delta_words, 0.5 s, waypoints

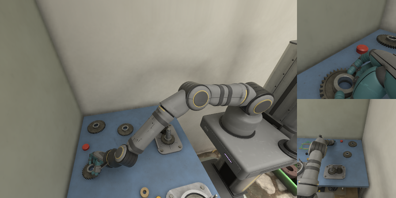R -246 577 275, -54 77 -35, -54 0 84, 21, tips 13 16 91, 14 62 92, 5 36 60. Base. Camera 586, 0 60 80, 100 1 0

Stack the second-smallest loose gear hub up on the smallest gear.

R down 5 near 1 tipaway 0 close 16t501512496i502490496m500500498 B500500500
